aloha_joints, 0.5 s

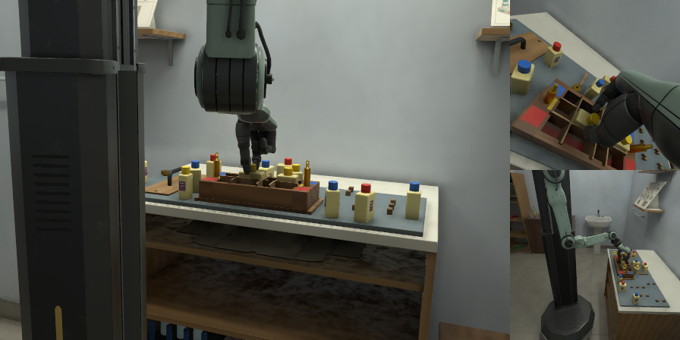R joints -89 1 97 -15 -63 24, 114 514 102, 1 2 -100, 38 93 3, 19, tips 19 30 148, 20 83 150, 8 52 88, -14 48 79. Torso joints 808. Base. Camera 113 -706 327, 1 98 -19, 100 0 3
[-1.562, 0.016, 1.700, -0.263, -1.094, 0.421, 0.16, 0.019, 0.030, 0.148, 0.020, 0.083, 0.150, 0.008, 0.052, 0.088, -0.014, 0.048, 0.079, 0.808, 0.000, 0.000, 0.000]

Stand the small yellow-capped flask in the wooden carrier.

[-1.547, 0.058, 1.797, -0.276, -1.242, 0.431, 0.17, 0.019, 0.030, 0.148, 0.020, 0.082, 0.150, 0.008, 0.052, 0.089, -0.014, 0.048, 0.080, 0.808, 0.000, 0.000, 0.000]
